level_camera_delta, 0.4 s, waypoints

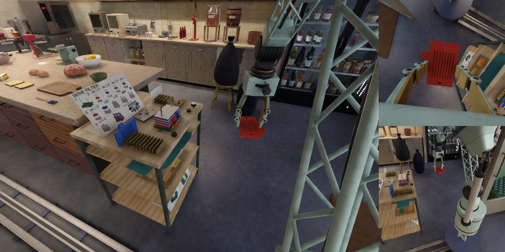R 294 462 649, 1 100 2, -99 1 10, 93. Base. Head -16 37. Camera 1465, 0 60 80, 100 0 0

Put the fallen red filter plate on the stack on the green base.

R378431557504503502489 B500500500 E501500
